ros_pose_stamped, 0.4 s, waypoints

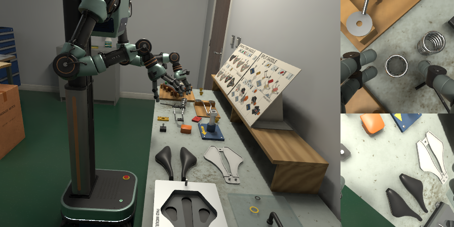R 380 -301 207, 55 -11 -83, 68 -51 52, 126, tips 0 -75 146, 12 74 147, -12 74 147. L 500 163 77, 35 -35 -87, -71 -71 -1, 50, tips 0 34 146, 12 -33 147, -12 -33 147. Base. Camera 334 -1387 557, 5 93 -38, 100 -2 9
right_pose: {position: {x: 0.3796, y: -0.3010, z: 0.2074}, orientation: {x: 0.839, y: 0.457, z: 0.228, w: 0.187}}
right_gripper: {position: 0.1261}
right_thumb: {thumb_x: 0.0000, thumb_y: -0.0749, thumb_z: 0.1456}
right_index: {index_x: 0.0115, index_y: 0.0737, index_z: 0.1467}
right_middle: {middle_x: -0.0115, middle_y: 0.0737, middle_z: 0.1467}
left_pose: {position: {x: 0.5004, y: 0.1628, z: 0.0771}, orientation: {x: 0.893, y: -0.371, z: 0.238, w: 0.095}}
left_gripper: {position: 0.0499}
left_thumb: {thumb_x: 0.0000, thumb_y: 0.0343, thumb_z: 0.1459}
left_index: {index_x: 0.0115, index_y: -0.0327, index_z: 0.1467}
left_middle: {middle_x: -0.0115, middle_y: -0.0326, middle_z: 0.1468}
base: {forward: 0.0000, left: 0.0000, turn_left: 0.000}

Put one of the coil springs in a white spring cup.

right_pose: {position: {x: 0.3796, y: -0.3009, z: 0.2074}, orientation: {x: 0.839, y: 0.457, z: 0.227, w: 0.188}}
right_index: {index_x: 0.0115, index_y: 0.0736, index_z: 0.1468}
right_middle: {middle_x: -0.0115, middle_y: 0.0736, middle_z: 0.1468}
left_pose: {position: {x: 0.5001, y: 0.1620, z: 0.0333}, orientation: {x: 0.893, y: -0.369, z: 0.236, w: 0.100}}
left_gripper: {position: 0.0500}
left_thumb: {thumb_x: 0.0000, thumb_y: 0.0341, thumb_z: 0.1458}
left_index: {index_x: 0.0115, index_y: -0.0326, index_z: 0.1468}
left_middle: {middle_x: -0.0115, middle_y: -0.0330, middle_z: 0.1468}
